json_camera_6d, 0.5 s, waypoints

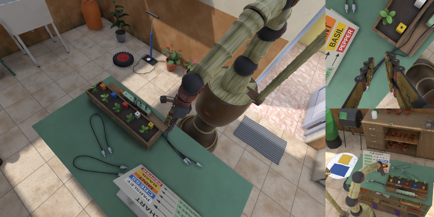R 34 84 749, -27 63 73, 2 -75 66, 26. Base. Camera 920, 9 -54 -84
{"arm": {"position": [0.034, 0.084, 0.749], "rotation": [-0.962, -0.193, -0.191, 0.021, -0.753, 0.657], "gripper": 0.026}, "base": [0.000, 0.000, 0.000]}

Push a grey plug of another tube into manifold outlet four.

{"arm": {"position": [-0.019, 0.131, 0.702], "rotation": [-0.986, -0.165, -0.015, 0.130, -0.828, 0.546], "gripper": 0.026}, "base": [0.002, -0.002, 0.000]}
